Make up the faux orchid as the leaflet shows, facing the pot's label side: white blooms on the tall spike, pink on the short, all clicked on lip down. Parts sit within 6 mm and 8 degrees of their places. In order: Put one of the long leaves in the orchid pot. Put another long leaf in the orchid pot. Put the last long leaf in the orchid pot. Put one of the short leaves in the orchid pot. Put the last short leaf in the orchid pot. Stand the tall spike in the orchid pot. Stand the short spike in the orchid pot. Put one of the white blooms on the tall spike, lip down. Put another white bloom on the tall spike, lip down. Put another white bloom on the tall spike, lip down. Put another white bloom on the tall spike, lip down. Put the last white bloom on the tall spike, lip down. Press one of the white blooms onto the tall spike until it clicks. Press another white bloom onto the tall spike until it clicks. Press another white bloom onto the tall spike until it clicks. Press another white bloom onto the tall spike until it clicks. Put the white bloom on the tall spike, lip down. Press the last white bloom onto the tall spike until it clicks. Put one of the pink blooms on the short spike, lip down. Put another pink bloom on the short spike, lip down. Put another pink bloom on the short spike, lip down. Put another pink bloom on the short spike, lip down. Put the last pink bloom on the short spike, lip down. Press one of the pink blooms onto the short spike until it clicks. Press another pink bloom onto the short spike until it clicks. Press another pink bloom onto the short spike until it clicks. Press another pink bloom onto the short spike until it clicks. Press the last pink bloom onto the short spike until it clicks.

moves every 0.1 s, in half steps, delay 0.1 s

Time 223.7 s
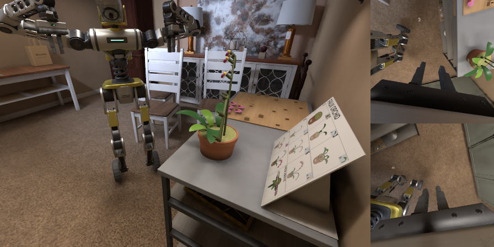C528 R351526470505599487437493422019e282493495 L482530516501599486555488417034e517498582

L507526467498510508500e505516487
L507530467497510505500e503514486
L508536463497510505500e504514484
L511542461497512505500e504518482
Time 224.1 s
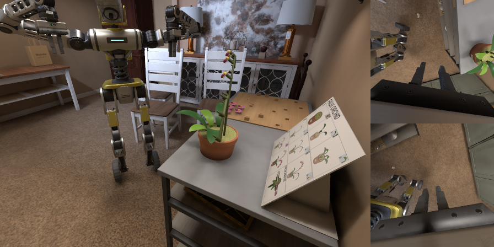C528 R351526470505599487437493422019e282493495 L483536509495599485549489413034e518501579

L511546461496514507500e504522482
L513552462496514507500e504528482
L515558460497512505500e504528482
L517566461495514503500e504530484
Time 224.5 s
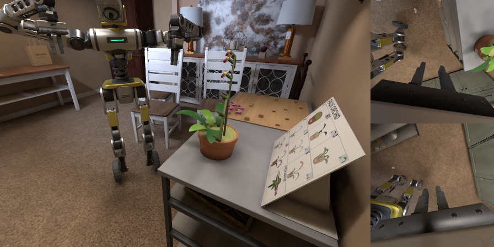C528 R351526470505599487437493422019e282493495 L486548500489598484540490409034e519506575

L518572465495514503500e503530488
L519578469495514503500e503536488
L521584472495514503500e503540488
L521592478496516501500e498542491
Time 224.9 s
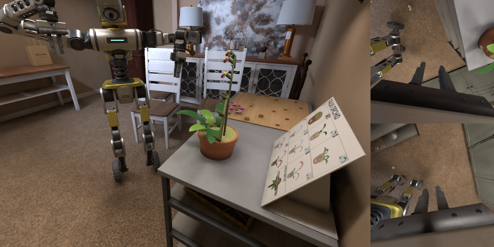C528 R351526470505599487437493422019e282493495 L490564493484597483531488406034e519514572

L522600484496516499500e498546498
L522604493496516499500e497546497
L522608501497516497500e495548503
L523612509497516495500e494546507
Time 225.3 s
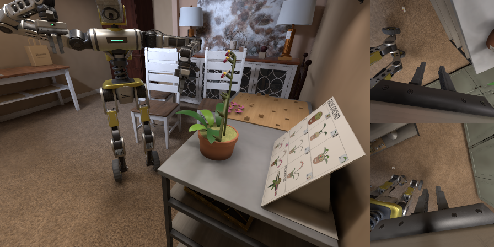C528 R351526470505599487437493422019e282493495 L495589492483597482517485403034e518524571

L520616519499518496500e492546506
L520616529499518496500e491546512
L517616533497518493500e489548514
L517614535498516491500e487548513
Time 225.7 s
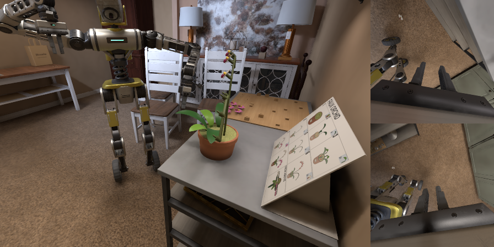C528 R351526470505599487437493422019e282493495 L499615498484597484503484401034e516534573

L514612538498516491500e482552514
L511610543498516489500e482552518
L507608553498516489500e479550520
L503604560500516490500e478548524
